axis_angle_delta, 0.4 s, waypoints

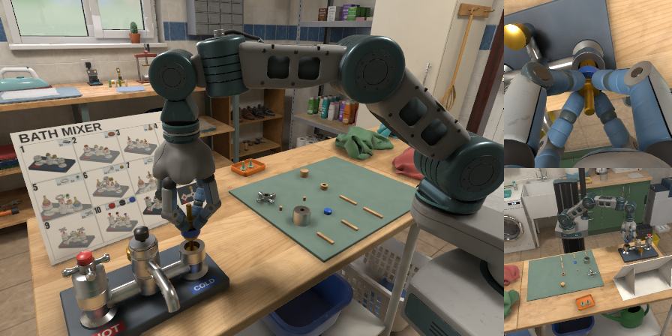R 385 506 154, 0 -1 -100, -71 -70 0, 17, tips 0 -18 157, 19 0 157, 0 18 157, -17 0 157. Base. Camera -105 592 478, 84 -36 -41, -39 -92 2

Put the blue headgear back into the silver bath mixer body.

position: 0.0 0.0 -0.7; gripper: 0.2; thumb: 0.0 2.1 -1.2; index: -3.2 0.0 -2.1; middle: 0.0 -3.3 -2.3; ring: 3.2 0.0 -2.2
base: 0.0 0.0 0.0
